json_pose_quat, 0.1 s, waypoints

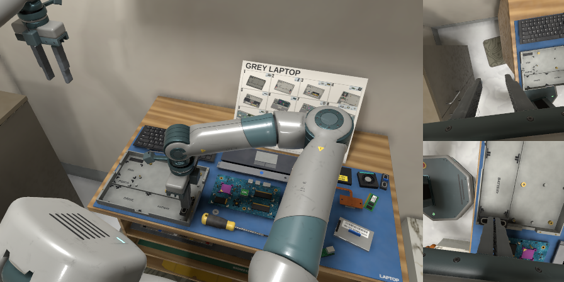R 464 -56 888, 0 0 -100, 98 -18 0, 3. L 698 340 1154, 0 -1 -100, -19 -98 1, 52. Base. Camera -56 -180 1696, 69 6 -72, 8 -100 0
{"right": {"position": [0.464, -0.056, 0.888], "rotation": [0.000, -0.770, -0.638, 0.001], "gripper": 0.003}, "left": {"position": [0.698, 0.340, 1.154], "rotation": [0.003, 0.996, -0.094, -0.001], "gripper": 0.052}, "base": [0.000, 0.000, 0.000]}

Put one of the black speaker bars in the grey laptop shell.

{"right": {"position": [0.463, -0.057, 0.857], "rotation": [0.000, -0.767, -0.642, 0.002], "gripper": 0.000}, "left": {"rotation": [0.002, 0.996, -0.091, -0.002]}}
